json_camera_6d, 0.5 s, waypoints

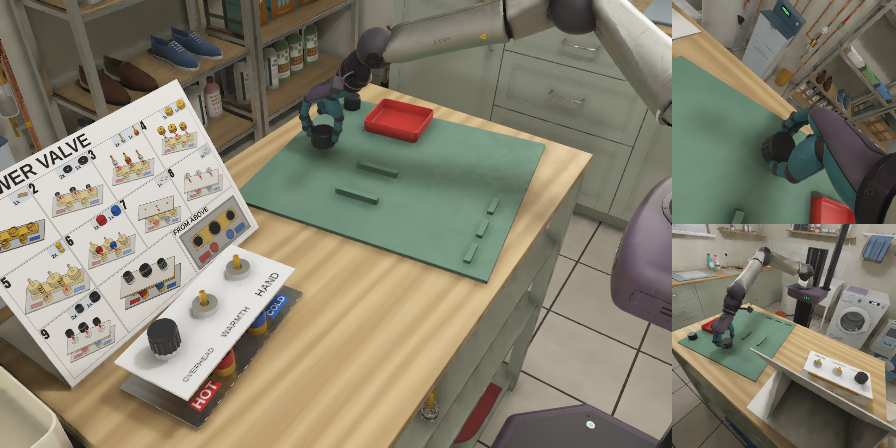R -28 -196 1258, 0 77 64, -86 -33 39, 43, tips 15 17 124, 24 75 125, 6 75 125, -10 40 61, -21 40 54. Base. Camera 1577, 0 -77 -64
{"arm": {"position": [-0.028, -0.196, 1.258], "rotation": [-0.514, 0.553, -0.656, -0.858, -0.329, 0.394], "gripper": 0.043, "thumb": [0.015, 0.017, 0.124], "index": [0.024, 0.075, 0.125], "middle": [0.006, 0.075, 0.125], "ring": [-0.010, 0.040, 0.061], "little": [-0.021, 0.040, 0.054]}, "base": [0.000, 0.000, 0.000]}

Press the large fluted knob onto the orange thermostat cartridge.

{"arm": {"position": [-0.072, -0.133, 1.140], "rotation": [-0.514, 0.553, -0.656, -0.858, -0.327, 0.396], "gripper": 0.028, "thumb": [0.018, 0.054, 0.113], "index": [0.022, 0.055, 0.121], "middle": [0.006, 0.056, 0.119], "ring": [-0.010, 0.041, 0.057], "little": [-0.021, 0.041, 0.051]}, "base": [0.000, 0.000, 0.000]}
